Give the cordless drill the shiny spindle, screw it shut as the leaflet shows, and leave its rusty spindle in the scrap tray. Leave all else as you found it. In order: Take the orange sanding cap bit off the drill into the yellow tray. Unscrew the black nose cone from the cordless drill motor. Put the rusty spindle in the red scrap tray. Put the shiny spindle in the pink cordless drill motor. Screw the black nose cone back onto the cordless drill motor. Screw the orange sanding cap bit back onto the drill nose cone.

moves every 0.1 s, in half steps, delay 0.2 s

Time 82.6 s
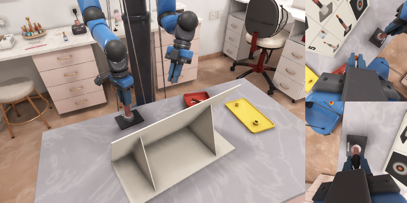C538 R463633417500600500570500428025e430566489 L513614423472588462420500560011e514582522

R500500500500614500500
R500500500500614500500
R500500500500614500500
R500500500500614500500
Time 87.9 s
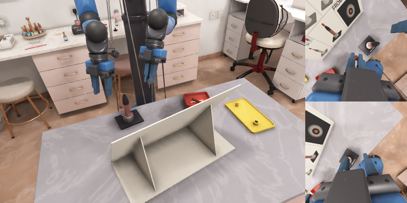C538 R442616411494597475404501526044e422573499 L486611420480591465414500550011e514582516

R461496490478408497500 L423498490511496496500
R470498496483412495500 L442506493509498497500
R476500498485420494500 L460516496507498497500
R480500499489442494500 L478522497
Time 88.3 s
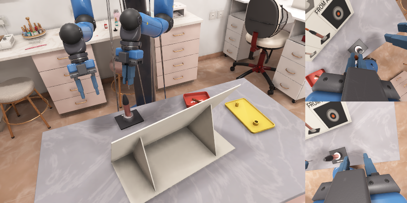C538 R432615408518591463410501457044e413577507 L467610417485595471412500547011e508581504

R482500499494468497500 L492520499
R490500500498486498500 L500514500
R496500501
hold
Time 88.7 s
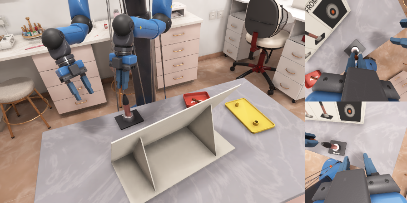C538 R428615408534588467431500428044e408577506 L463614417486595473411500546011e506580501

hold
hold
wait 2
R502500500
R502502500
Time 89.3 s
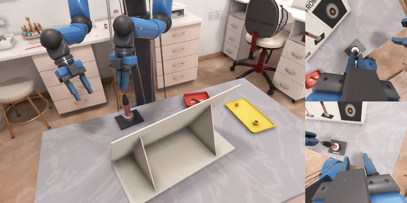C538 R427615408535588467432500427044e408577506 L463615417486595473411500546011e506580501

hold
hold
L500504502
L498508502500498500500
